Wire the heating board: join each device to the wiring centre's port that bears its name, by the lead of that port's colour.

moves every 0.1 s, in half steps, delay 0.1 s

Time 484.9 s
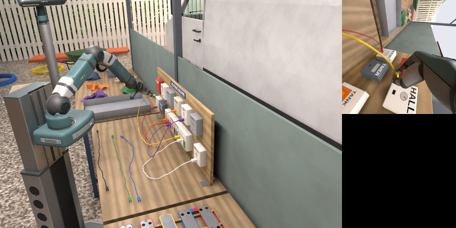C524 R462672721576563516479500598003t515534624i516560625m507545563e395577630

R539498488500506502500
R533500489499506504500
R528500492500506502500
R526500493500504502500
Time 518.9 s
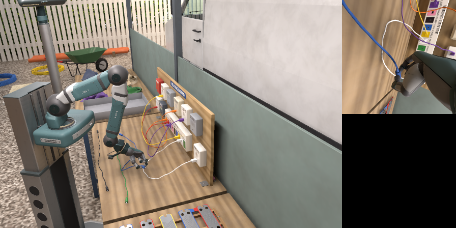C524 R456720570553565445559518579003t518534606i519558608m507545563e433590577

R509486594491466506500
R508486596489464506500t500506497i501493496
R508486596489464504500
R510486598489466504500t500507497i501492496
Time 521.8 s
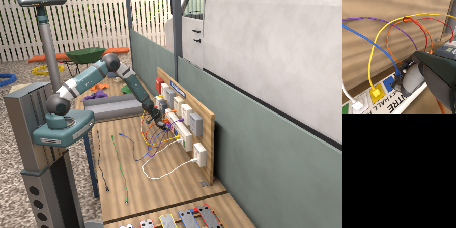C524 R490710651576561479475557578003t518534607i518558609m507546562e418586613

R528522483493498505500
R528520485493498505500
R525514489495498503500
R520510492496498501500
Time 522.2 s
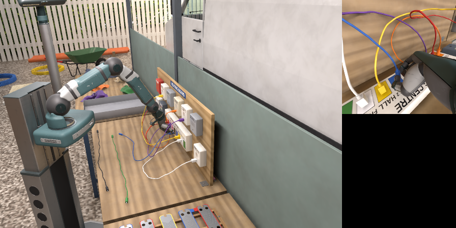C524 R496714648574563477473560575003t518533607i518558609m507546562e421591613

R515506497
R508506502
R505502503
R505500503
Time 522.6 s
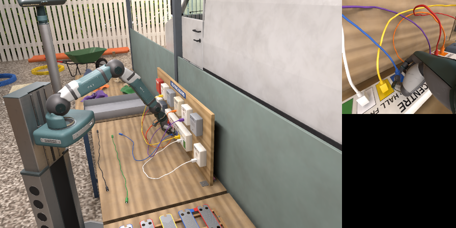C524 R499715648575562477472561574003t518533606i518558609m507546562e423594612

R508500502t500508497i502492496
R510500502t500509496i502491495
R511500504t500510495i502490494
R511500504t500512494i501489493
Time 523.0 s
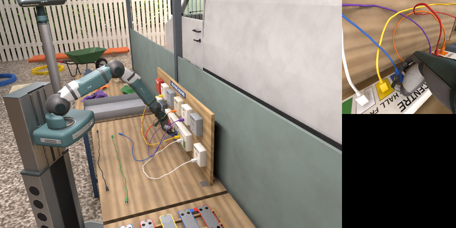C524 R500715648575562477472561574003t519533606i519558608m507546562e423595613

Rt500513494i502488493
R508500502t500514493
hold
Ri500488493
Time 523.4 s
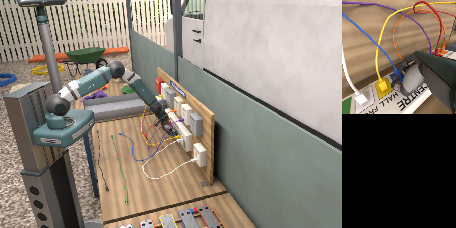C524 R500715648575562477472561574003t520534607i522557608m507546562e424595612

hold
hold
hold
R505500505t501519489i500483489m500499501
R509498506t501523486i501480486
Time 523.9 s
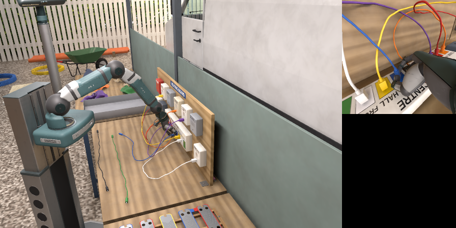C524 R500715648575562476472561574003t519534606i522557608m507546562e424595612

R513496507i502479485
R515494505t502524485i504478484
R519494506t501524484
R522494505
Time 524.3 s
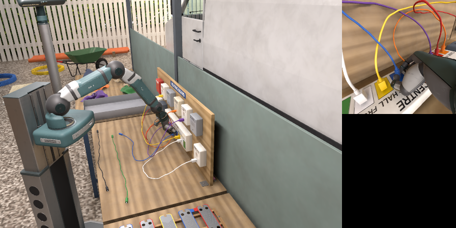C524 R501715648574562476472562573002t521534607i518558608m507545563e424596613

R523494505
R525492505
hold
R520494504500502500500
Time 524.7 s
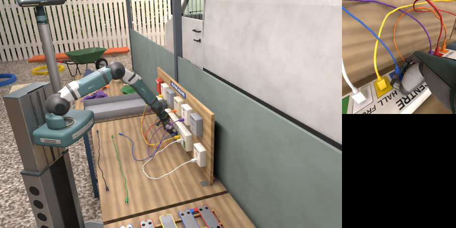C524 R502715649574562476471562573001t523535606i518558608m507545563e424597613

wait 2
R520494504
R522494505t498523484i505477483
R525494505
R527494506
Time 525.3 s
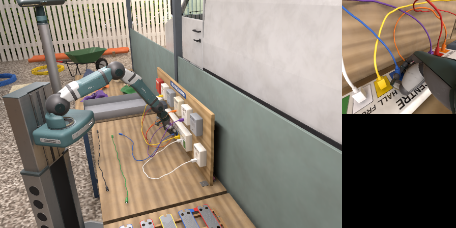C524 R502715649574563476471562573001t523536606i519559608m507545563e424597613

Ri505476484
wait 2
R515496505
R506496501
R498498500
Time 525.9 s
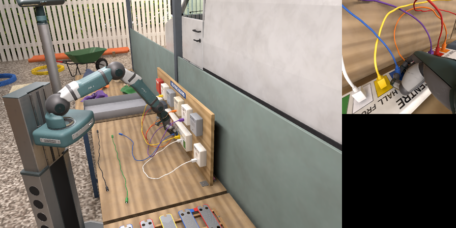C524 R502715649574562476472562573000t523536605i518559608m507545563e424597613

R494500499
R495500497
R497500497500500500500
Ri506475482
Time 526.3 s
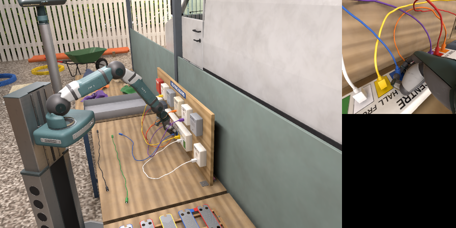C524 R502715648574562476472562574000t522536606i518559609m507545563e424596612

R496500499
hold
R497500497
R498500498t500523484
Rt499517489i504482487m500500502
R500498500t497503497i501497495m500499507
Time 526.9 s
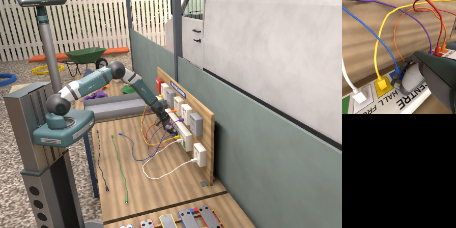C524 R502715649575562476472562574000t522536607i518558609m507545563e424596613

Rt495492501i499508498m499498508
R500496500t495490501i499510498m499500506
R496490499t496489502i499510500m500500502
R492482498t498494500i499505501m500500502
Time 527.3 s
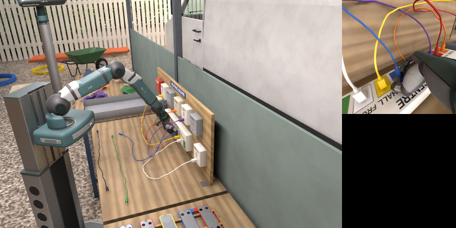C524 R502714648575562476472562574013t517527607i517567607m506544571e424595612

R489472496t500499499i500501500m500500503
R485464495i500499500m500500503
R482462496
R484466497
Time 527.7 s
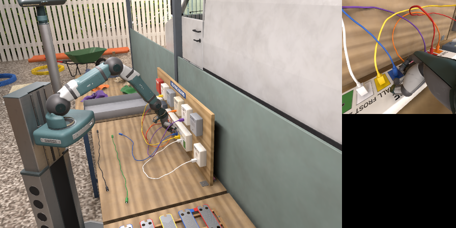C524 R499709647575562477472562574015t517526606i517568607m506543574e422590611

R490478498
hold
hold
hold
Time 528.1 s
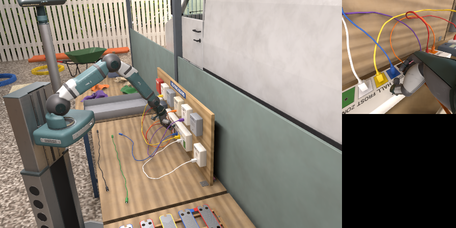C524 R498705647575562477472561574015t517526606i517568607m506543574e420586611

R485486501505510505500
R469474504508520510500
R449476510512526513500
R433488516515530515500
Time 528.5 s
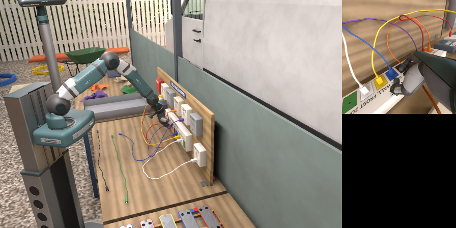C524 R491702648568568472477556580015t517526606i517568607m506543574e416581611

R423502525515530515500
R418512528515530515500
R416518531515530515500
R415522535517530516500
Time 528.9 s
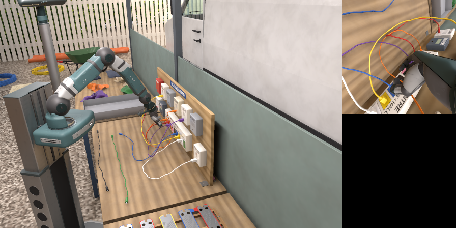C524 R476703652554577467489545588015t517526606i517568607m506543574e412578613

R412526538517530516500
R412528540517530516500
R413530543517530516500
R415530543517530516500
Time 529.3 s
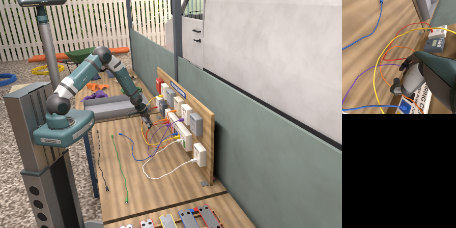C524 R455710661536588468507532594015t517526606i517568607m506543574e406577620

R419530544519530514500
R421528543519528514500
R423528543519528514500
R425528543519528514500
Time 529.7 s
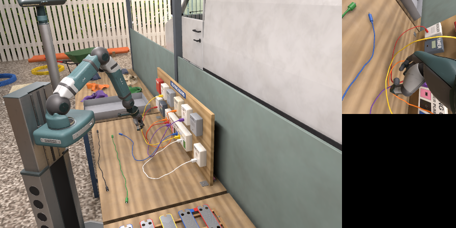C524 R438716670520595474524521595015t517526606i517568607m506543574e401580627

R430526542519528514500
R434524541521528515500
R438522540521528515500
R442522541521528517500
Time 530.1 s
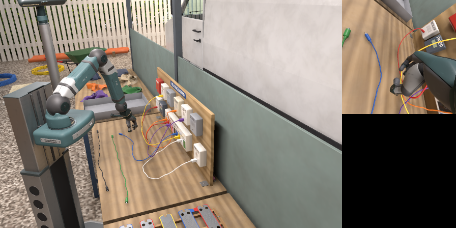C524 R426721678507599485540512591015t517526606i517568607m506543574e397583632

R447520540521526517500
R451518539521526515500
R454518535523526517500
R458518534523526517500
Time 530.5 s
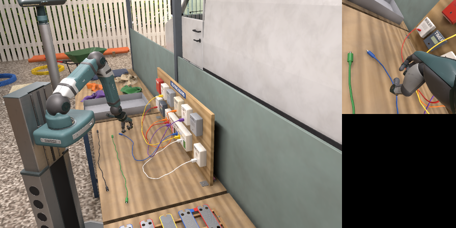C524 R413726687491600502558503581015t517526606i517568607m506543574e392588639

R460518532523524517500
R465518531523524517500
R469520528523524517500
R472520527523524517500
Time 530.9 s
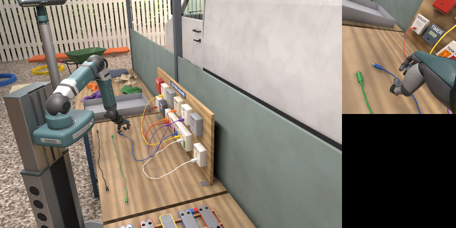C524 R406729694482597518570499571015t517526606i517568607m506543574e390593642

R476522526525524518500
R481524523525522518500
R484532517523522517500
R489534512521520517500
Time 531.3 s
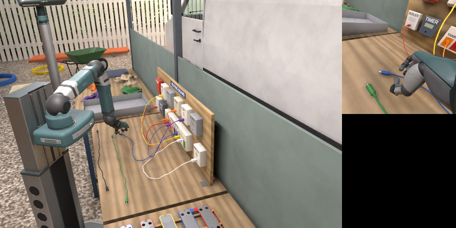C524 R402734700474589538581498559015t517526606i517568607m506543574e388601646

R494522507514514511500
R498508502
hold
hold
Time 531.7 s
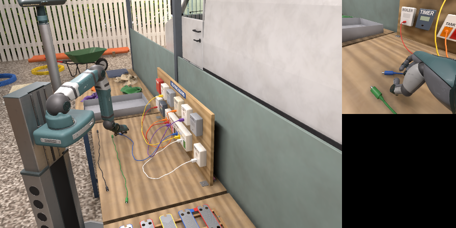C524 R400738701472583547586499552015t517526606i517568607m506543574e388609649

hold
R500506518500498500500
R501514535
R499522535
R497526524502500502500
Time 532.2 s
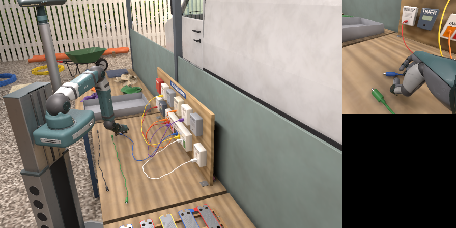C524 R400739705471583547585499553015t517526606i517568607m506543574e387610649

R497526516
R496524507500500500500
hold
R500504500
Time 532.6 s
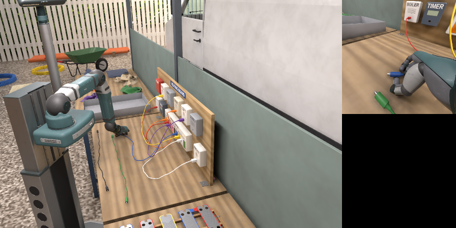C524 R400745709470583548585500553014t517526606i517568607m506543574e386616651

R500504500500500500500
hold
R500502498t500504501i500496501
hold
